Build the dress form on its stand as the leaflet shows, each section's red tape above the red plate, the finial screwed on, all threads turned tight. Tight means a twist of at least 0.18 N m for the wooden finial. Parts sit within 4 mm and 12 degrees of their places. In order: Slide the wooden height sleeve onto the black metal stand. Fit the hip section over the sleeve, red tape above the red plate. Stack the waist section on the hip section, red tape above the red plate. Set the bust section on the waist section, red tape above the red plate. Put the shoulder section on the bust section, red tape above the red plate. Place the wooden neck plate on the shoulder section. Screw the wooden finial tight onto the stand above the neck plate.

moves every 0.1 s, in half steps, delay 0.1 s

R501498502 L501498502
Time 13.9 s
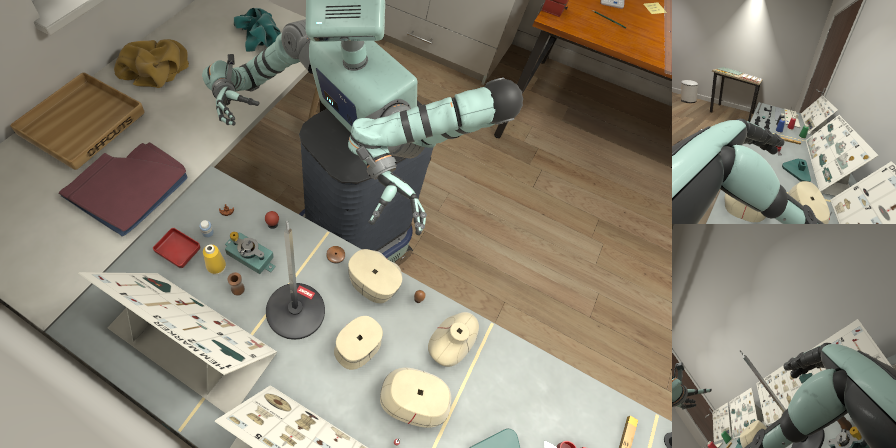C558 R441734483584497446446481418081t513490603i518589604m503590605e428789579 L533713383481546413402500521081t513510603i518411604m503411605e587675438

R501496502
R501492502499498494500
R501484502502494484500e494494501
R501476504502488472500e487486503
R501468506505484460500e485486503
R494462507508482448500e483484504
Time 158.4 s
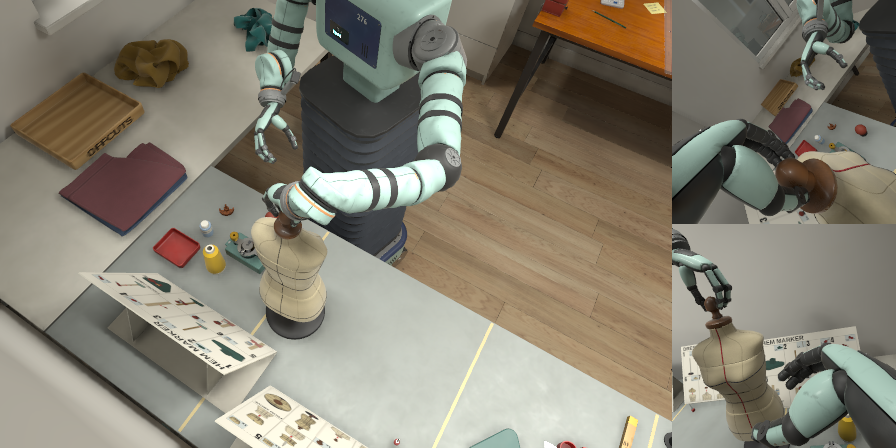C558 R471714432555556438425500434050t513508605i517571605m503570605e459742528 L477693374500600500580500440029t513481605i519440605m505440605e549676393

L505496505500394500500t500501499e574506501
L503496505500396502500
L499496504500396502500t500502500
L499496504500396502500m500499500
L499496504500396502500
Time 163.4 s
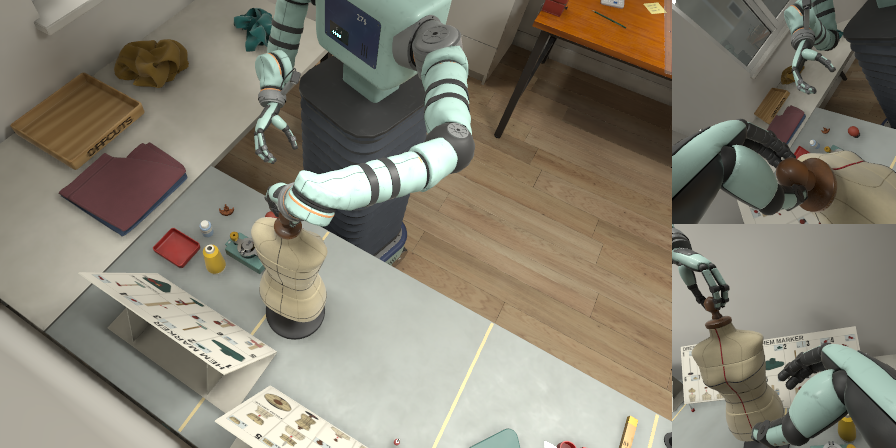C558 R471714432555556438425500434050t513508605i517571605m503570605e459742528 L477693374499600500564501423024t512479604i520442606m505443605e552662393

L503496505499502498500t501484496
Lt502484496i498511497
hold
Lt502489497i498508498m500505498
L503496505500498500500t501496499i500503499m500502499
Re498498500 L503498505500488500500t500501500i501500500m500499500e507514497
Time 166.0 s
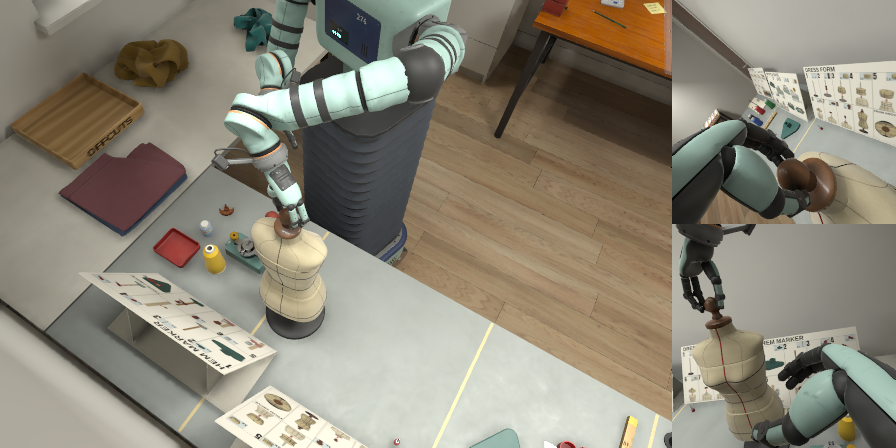C558 R471714432555556438425500434050t513508605i517571605m503570605e459742528 L478693374500600500430500571034t512484604i520438606m506437605e533632406

hold
L501500502500502500500t500496500i500506500m500505500
L500500502500504500500
L499498504500506500500t501500500m500505500
L501496504500506500500t501497500m500501500
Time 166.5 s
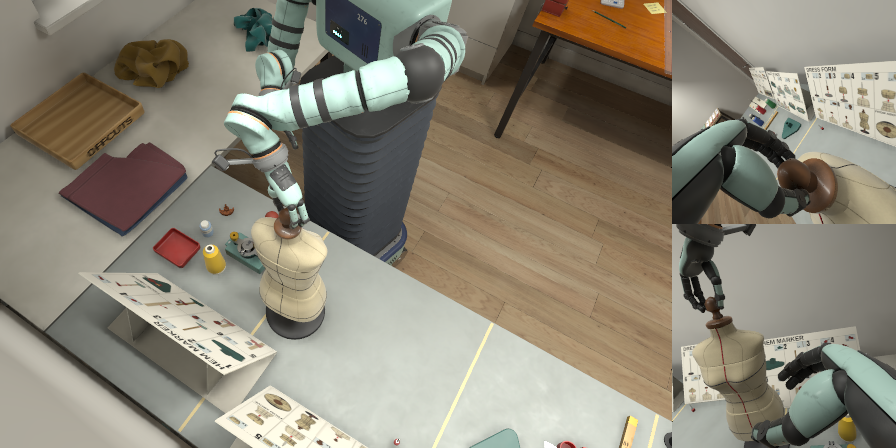C558 R471714432555556438425500434050t513508605i517571605m503570605e459742528 L478693374500600500431500572029t512482604i520442606m506441605e533632406

L501496502500504500500t501487497i499506498m499504498
L501498502500504500500t501484497i499508498m499505498
L501498502500504500500
L501496502500512500500t502483496i499510498m500505499
L502498500500546500500t502481494i499512496m500506498
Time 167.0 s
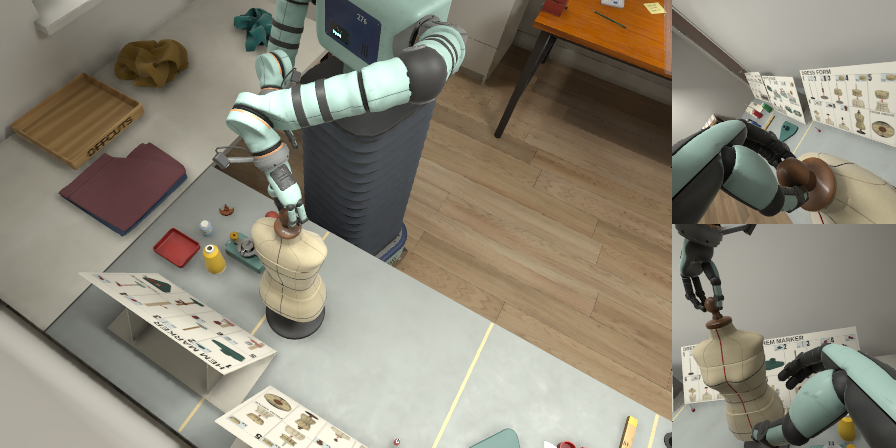C558 R471714432555556438425500434050t513508605i517571605m503570605e459742528 L478693374500600500434500575024t512480604i520443605m505444604e534632406

L504498501500584500500t502480494i499513496m500507498
L504498501500600502500t502481494i498512496
L502498500501604502500
L502498500502604500500
L500498502500604500500t501483495i499511497m500505498
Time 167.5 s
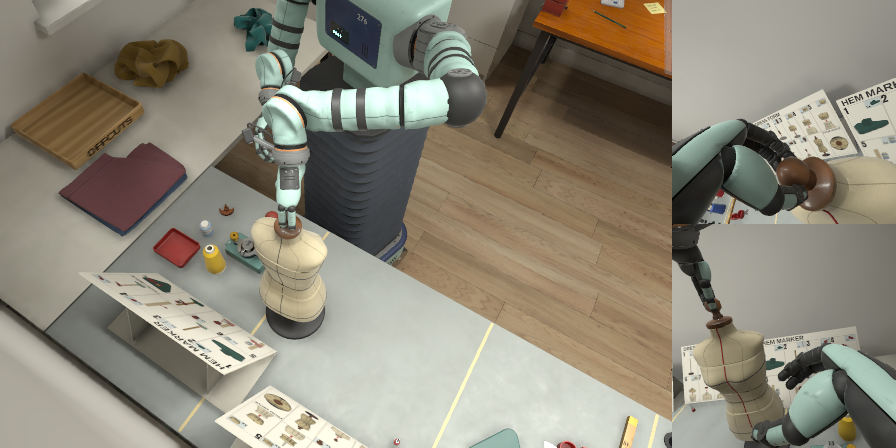C558 R471714432555556438425500434050t513508605i517571605m503570605e459742528 L478693374500600500502500600023t513479604i520443605m505445604e553639398

L500498502500604502500t501485496i499510498m500504499
L501498502501604502500t501486497
L501498502502606500500t501488497m500504499
L499498504502606500500t500490498i499509498m501503499
L499498504501604502500t499493498i499508498m501503499e497526493
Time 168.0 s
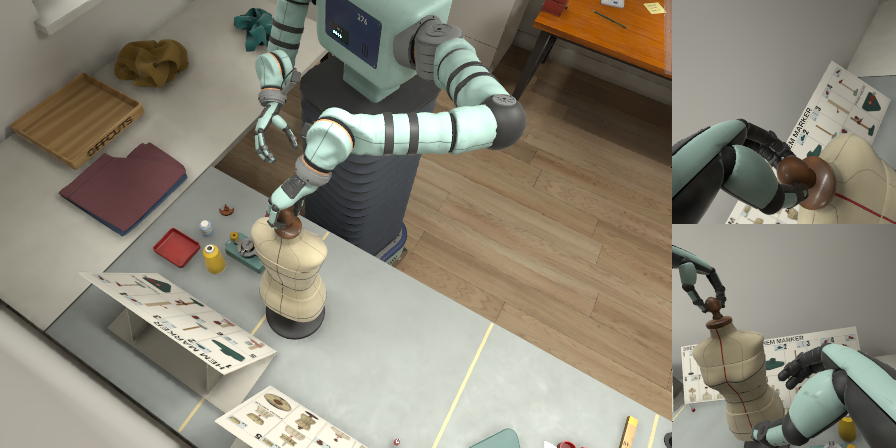C558 R471714432555556438425500434050t513508605i517571605m503570605e459742528 L478693373501600500585499552023t513478604i520441606m505444605e571649396

L501498504501604502500t500494498m501502499
L501498504502604500500t500495499i498507498
L501498506502604500500t500494499i498509498m500503499
L501498506502604500500t501489497i498512497m500506498
L501496506500596500500t502483495i498514496m500508497e399538495
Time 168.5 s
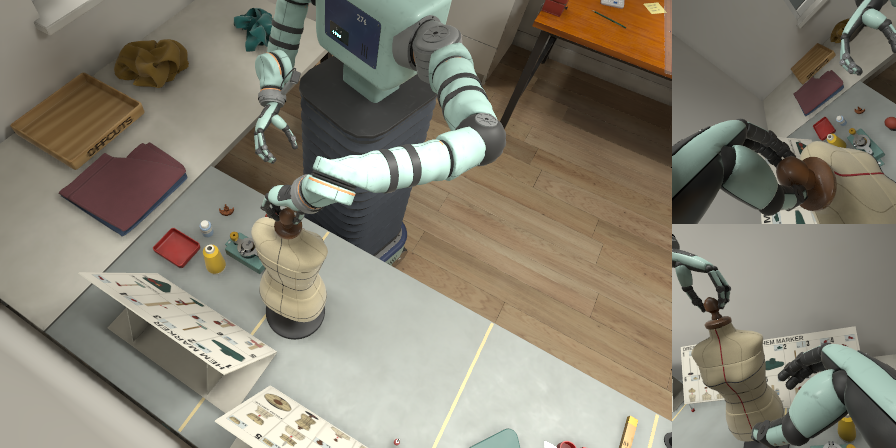C558 R471714432555556438425500434050t513508605i517571605m503570605e459742528 L478693373500600500590500457024t512479604i520441606m505443605e562658393

L501498504500560500500
L503498505t503484495i499512496
L505496505499502498500t502485496
Li499512497
Lt503483495
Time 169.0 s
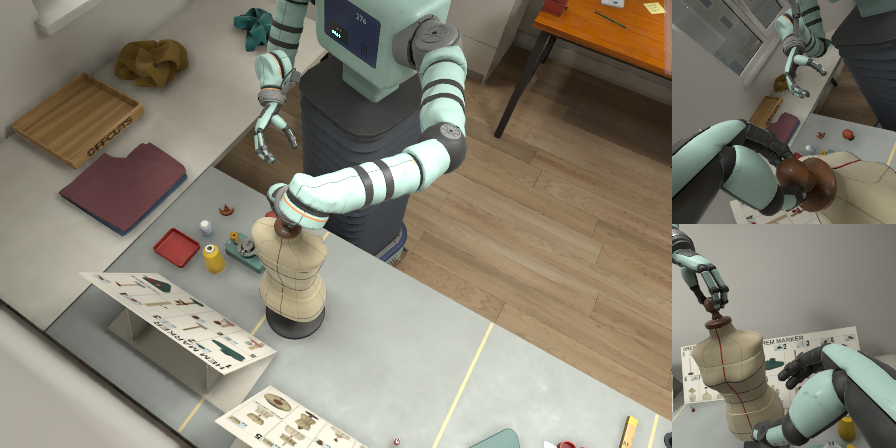C558 R471714432555556438425500434050t513508605i517571605m503570605e459742528 L477693374500600500561500421023t512478604i520443605m506444604e548663393

hold
Lt503488497i499509498m500506498
L503498505500498500500t501496499i499503499m500502499
Re498502500 L505498505500488500500t500501500i500499500m500499500e507514497
L505498503500450500500t500501500
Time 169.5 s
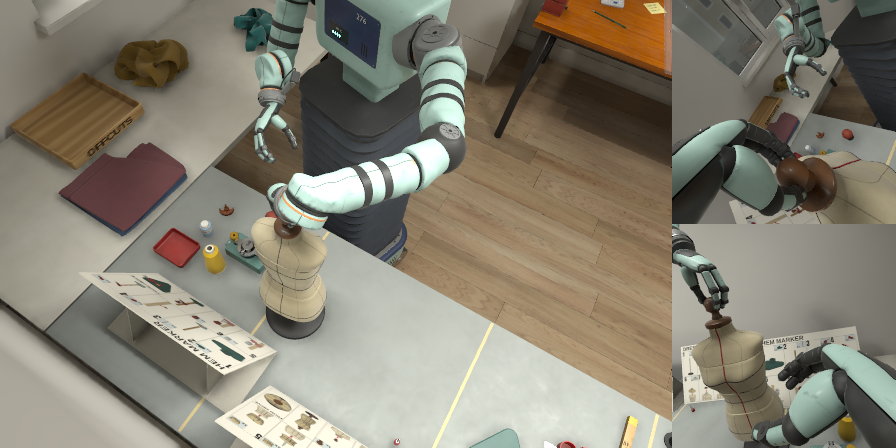C558 R471714432555556438425500434050t513508605i517571605m503570605e459742528 L477693374500600500561500421024t511479604i520442606m506444604e548663393

L506496501500412498500t501502500i500498500m500498500
L505494503498396500500t501502500i500498500m500498500
L503496503498394501500t500503500i500497500m500498500
L501496502500394502500t500503500m500499499
L499496504500394502500i500498499
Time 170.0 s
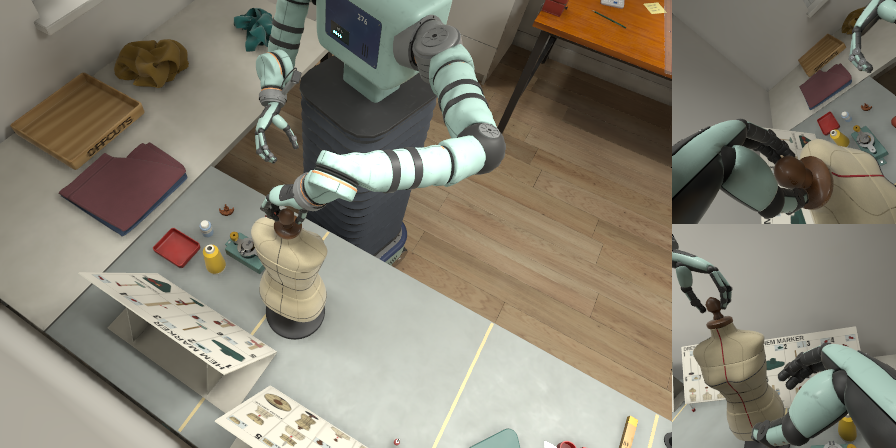C558 R471714432555556438425500434050t513508605i517571605m503570605e459742528 L478693374501600500599499484031t511482604i521438606m506438605e567661393

L499496506500392502500
L499496506500392502500
L499494506498394501500i499501500m500500501
L499494506498394501500t501500500m500499501
L499496506498394501500
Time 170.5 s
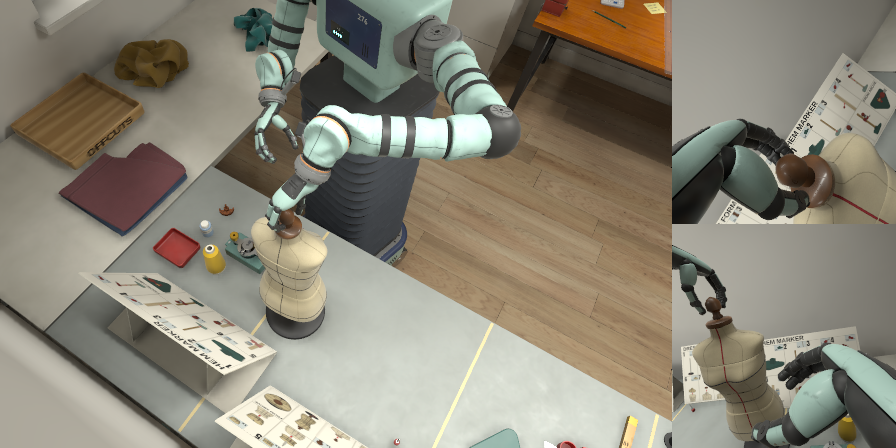C558 R471714432555556438425500434050t513508605i517571605m503570605e459742528 L479694374501600501566498575034t511484604i520436605m506438604e568653395

L499494506498394501500
L497494505496392499500e408452518
L499494506496394499500
L499494504496404499500
L499496506499416498500e417452540
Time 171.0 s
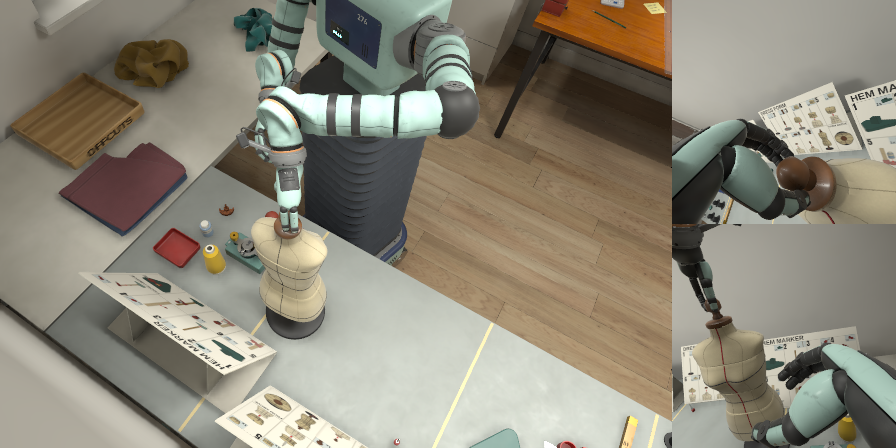C558 R471714432555556438425500434050t513508605i517571605m503570605e459742528 L478694374499600501471499596034t512484604i520437605m506438605e546642398

L501494506498434500500e427442549
L501490502496464501500
hold
hold
L501498502500500500500
